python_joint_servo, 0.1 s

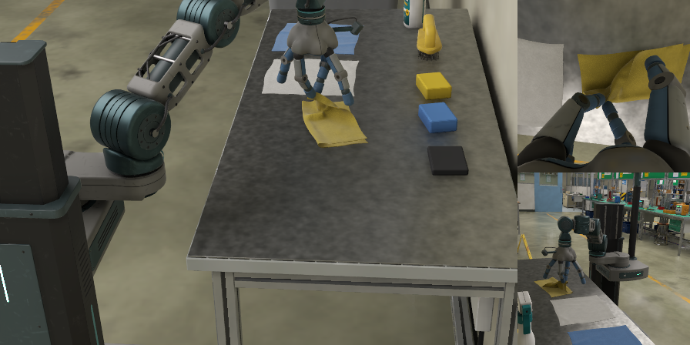R joints 89 -56 52 37 68 90 116, 425 -481 61, 2 -2 -100, -80 60 -3, 0, tips 0 -9 160, 97 0 156, 0 9 160, -97 0 156. Torso joints 434. Camera -1334 -612 837, 86 13 -49, 12 -99 -4
arm.servo_j([1.549, -0.981, 0.901, 0.642, 1.183, 1.566, 2.033])
arm.gripper.move(0.000)
arm.move_thumb(0.000, -0.009, 0.160)
arm.move_index(0.097, 0.000, 0.156)
arm.move_middle(0.000, 0.009, 0.160)
arm.move_ring(-0.097, 0.000, 0.156)
torso.move(0.434)

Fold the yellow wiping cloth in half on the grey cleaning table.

arm.servo_j([1.380, -0.751, 0.965, 0.567, 1.133, 1.565, 2.188])
arm.move_thumb(0.000, 0.004, 0.153)
arm.move_index(0.098, 0.000, 0.156)
arm.move_middle(0.000, -0.010, 0.150)
arm.move_ring(-0.098, 0.000, 0.156)
